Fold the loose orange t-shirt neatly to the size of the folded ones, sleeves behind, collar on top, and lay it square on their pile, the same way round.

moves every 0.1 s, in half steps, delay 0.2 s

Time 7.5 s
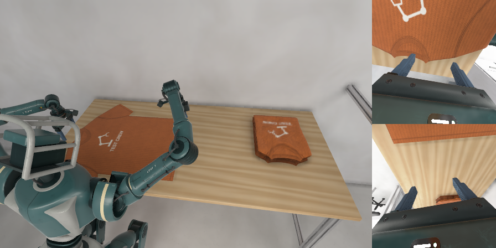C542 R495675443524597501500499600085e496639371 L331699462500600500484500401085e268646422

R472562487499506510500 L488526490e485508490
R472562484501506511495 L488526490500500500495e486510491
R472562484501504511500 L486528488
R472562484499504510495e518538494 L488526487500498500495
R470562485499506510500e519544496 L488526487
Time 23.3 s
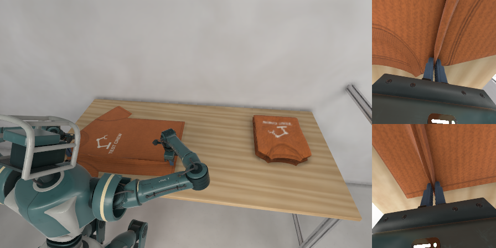C542 R475733432500600500514500599007e507668366 L322733454500600499486499401006e258663419

R504464517 L500464516
R505460522 L502460523502500501500
R507460526501500498500 L504460529504500501500
R505462531505500497500 L504462532506502500500
R504464535510500498500 L504466535507500498500
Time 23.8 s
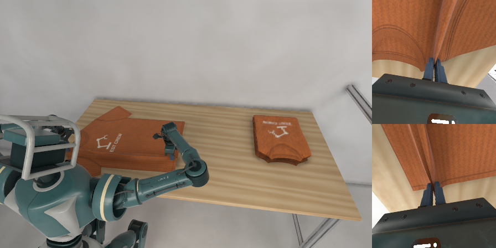C542 R476724437500600500514500599007e506664369 L322724459500600501486501401006e259660419

R507466538511500499500 L503466539510500498500
R508468541510500498500 L505466541511500499500e509484505
R506468542510500498500 L505468541511500499500e512480505
R506468542511500499500e490480518 L505470541511500499500
R508468541511500499500 L506470542511500499500
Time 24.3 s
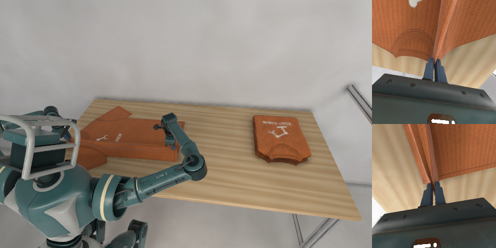C542 R478714448501600509514491599007e504661373 L324714469501600509486509401006e262656421

R508470541510500498500 L506470542510500498500
R506472539510500498500 L505470541508500499500
R505472541510500498500 L505472541508500499500
R506472542510500498500 L506472542511500499500
R508472543510500498500 L506474542511500499500
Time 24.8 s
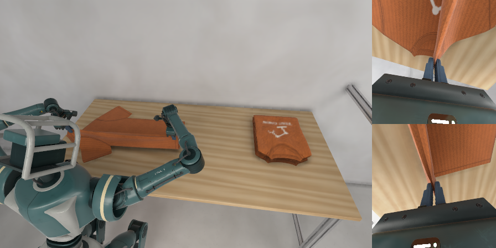C542 R479706459503598518514482597007e502657378 L325706481503598518486518403006e265652423

R506472542510500498500 L506474542508500499500
R506478536508500499500 L506478536507500498500
R504484529506500500500 L504482529507500498500
R503488518506500500500 L502488520506500500500
R502492513 L501494511
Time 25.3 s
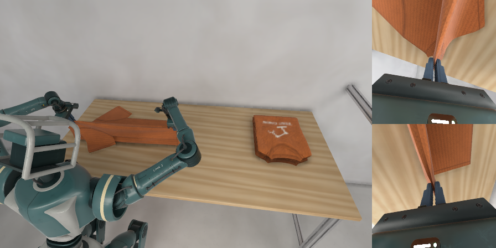C542 R481700469503597525513475596007e499654384 L327699491504597526486526404006e269651426

L500498506
hold
hold
hold
hold
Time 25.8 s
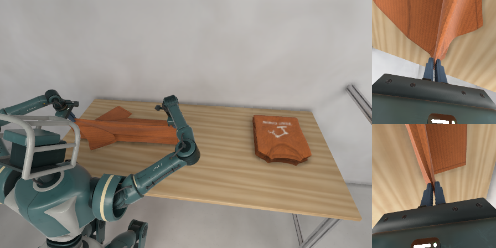C542 R481699471503596527513473595007e498654384 L327698493504596527486527405006e270650427

hold
L498498499
hold
hold
hold
hold
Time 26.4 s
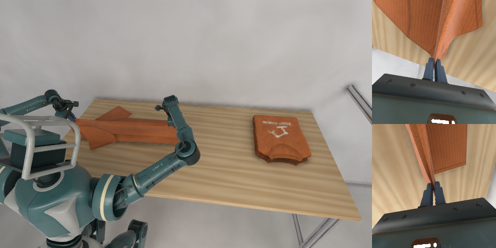C542 R481699471503596527513473595007e498654384 L327698492504596527486527405006e270650427

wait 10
R500496500 L500498500
R500488500e498482499 L500490500e500484497
R500476500e498470499 L500476500e500470497
R500464500e500462500 L500462500e500462500
R500456500e500458500 L500454500e500458500
R500448500e499454502 L500448500e501454498
R500448500e499456502 L500450500e501456498
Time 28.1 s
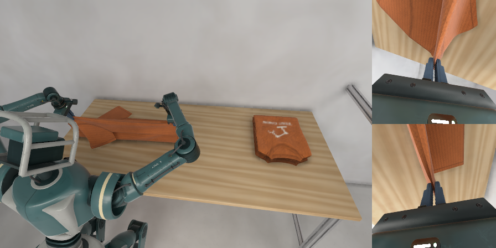C542 R481692471503596527513473595007e498646384 L327692493504596527486527405006e270643426

R500454500e500458500 L500456500e500458500
R500460500e500458500 L500460500e498458499
R500462500e500458500 L498460499e498460499
R500460500e500460500 L498460499e498460499
R500458500e500460500 L500460500e500460500
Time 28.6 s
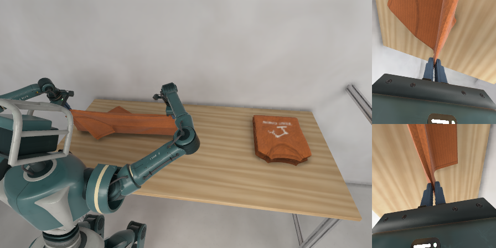C542 R481679471503596527513473595007e498634384 L327679492504596527486527405006e270631426

R501462498e500460500 L500460500e500460500
R503462500e500460500 L500460500e500460500
R500460500e500460500 L500462500e500460500
R500460500e500460500 L500462500e500460500
R500462500e500462500 L500462500e500462500
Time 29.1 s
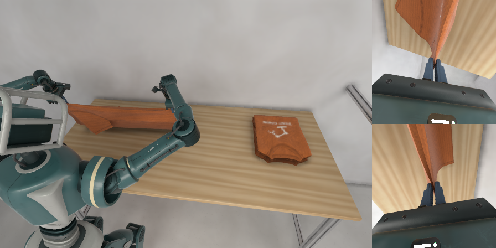C542 R481668471503596527513473595007e498623384 L327668492504596527486527405006e270620426

R500470500e501466498 L500470500e497464500
R500484500e503476500 L500482500e497474500
hold
hold
hold
